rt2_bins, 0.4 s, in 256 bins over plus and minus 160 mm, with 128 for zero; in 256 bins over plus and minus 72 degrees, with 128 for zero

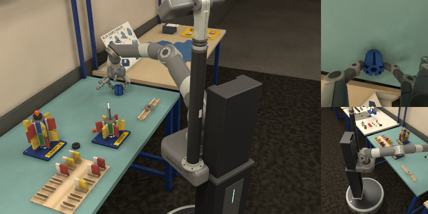R 845 10 54, 23 -13 -96, 60 80 3, 51, tips 0 -40 176, 30 123 159, 0 34 178, -30 119 162. Base. Camera -800 831 986, 70 -49 -51, -58 -82 -1

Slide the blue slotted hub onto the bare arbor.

0 125 130 141 128 128 128 196 128 134 126 128 121 133 128 120 124 128 120 134 128 128 128
